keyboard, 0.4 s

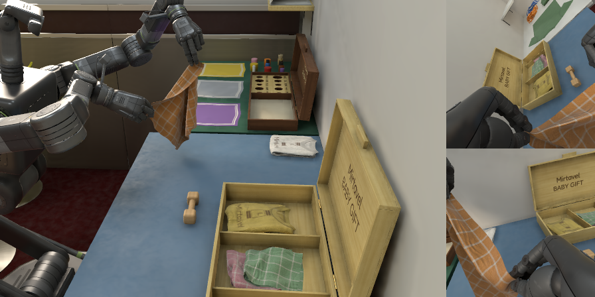R -238 538 1263, 41 67 61, 85 -5 -52, 0, tips 14 40 125, 24 47 125, 6 47 125, -10 43 56, -22 42 51. L -100 403 1361, 32 94 -6, -25 15 96, 0, tips 13 -38 125, 24 -49 125, 7 -51 126, -10 -43 56, -22 -42 51. Base. Camera 1561, -1 47 88, 100 1 0

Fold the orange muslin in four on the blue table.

R> a20 r17 s3 k8 e10 j5 L> a1 f16 w4 k2 q3 j8
